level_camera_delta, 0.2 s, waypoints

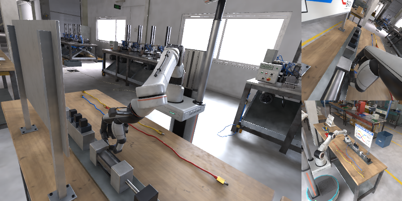R -116 404 513, -13 99 -11, -65 0 76, 0, tips 21 50 154, 26 79 158, 9 64 89, -14 61 80, -31 59 72. Base. Camera 445, 4 35 94, 99 -11 0

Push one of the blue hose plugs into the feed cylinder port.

R499500499500499500501t508523488i505476485m500500500r500500500l501500501 B500500500
